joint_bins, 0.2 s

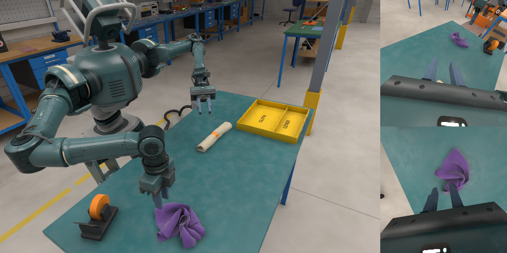R joints 83 52 -82 90 -95 92 29, 506 -294 154, 1 -1 -100, -15 99 -1, 28. L joints 104 79 -122 136 -109 14 8, 402 146 207, 51 -73 -47, -82 -57 -1, 30. Torso joints 418. Base. Camera 847 -632 693, -47 70 -53, 84 53 -5

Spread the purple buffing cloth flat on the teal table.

128 128 128 129 128 128 128 65 128 129 128 128 129 128 127 69 128 128 111 128
